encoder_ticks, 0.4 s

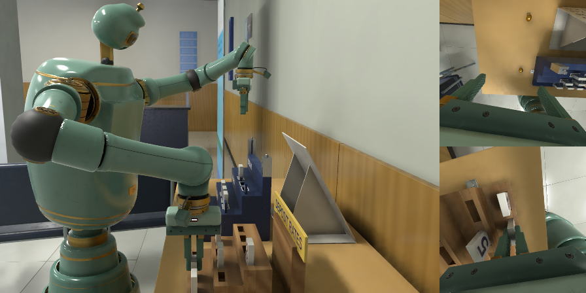R joints 83 73 -92 111 -127 88 -87, 426 -381 53, 0 0 -100, -98 -18 0, 11. L joints 115 61 -83 98 156 -141 94, 477 352 322, 0 0 -100, 0 -100 0, 110. Torso joints 281. Base. Camera 580 -1152 441, -13 98 -17, 99 13 1
2992,2883,996,3308,599,3053,1053,11,3360,2743,1106,3164,3819,443,3119,110,281,0,0,2048

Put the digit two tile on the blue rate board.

3078,2864,1035,3361,598,3199,1049,0,3360,2743,1106,3163,3818,443,3118,110,281,0,0,2048
